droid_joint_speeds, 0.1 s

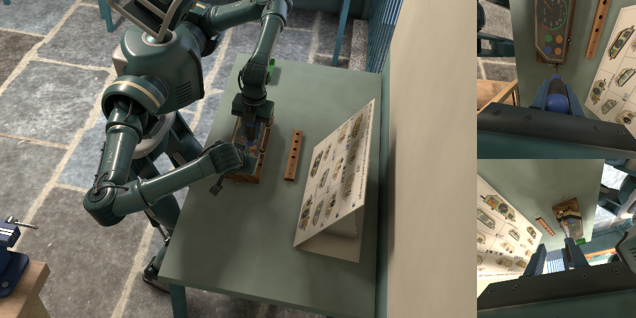R joints 78 75 -59 112 -53 82 -49, 384 -229 251, 0 67 -74, -100 1 1, 42. L joints 123 -1 -102 90 -56 79 -4, 356 -92 226, -1 -1 -100, 100 3 -1, 29. Torso joints 381. Base. Camera 668 -1096 1256, -22 64 -74, 93 35 3

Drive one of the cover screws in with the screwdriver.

[0.00, -0.02, 0.00, -0.02, -0.01, 0.01, 0.00, 0.61, 0.25, -0.10, -0.28, -0.06, 0.35, -0.19, 1.96, 1.00, -0.001, 0.000, 0.000, 0.00]
